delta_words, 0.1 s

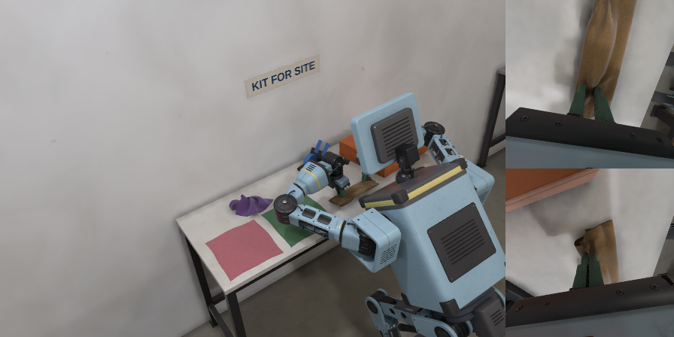R 387 1176 1531, -16 98 -10, 53 0 -85, 2. L 259 1183 1440, 20 98 10, 52 -1 -86, 16. Base. Camera 1213, -7 56 82, 99 13 0

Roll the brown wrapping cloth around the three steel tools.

R right 0 tipaway 0 close 2 L down 4 tipaway 0
